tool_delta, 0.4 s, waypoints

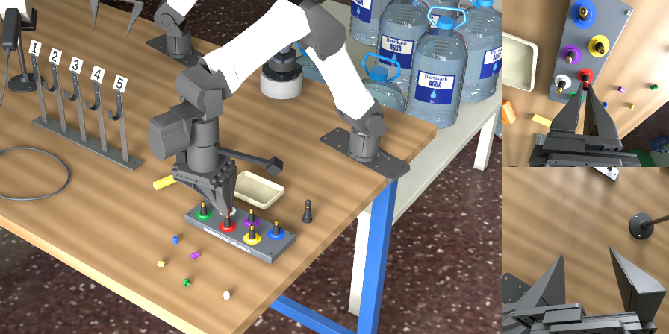R -320 904 1752, -21 84 -50, -97 -25 -1, 75. L -38 969 1171, 1 100 1, -44 1 -90, 9. Camera 1887, 0 60 80, 100 -1 0

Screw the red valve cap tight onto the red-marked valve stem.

R500500500 L499499500500500584511
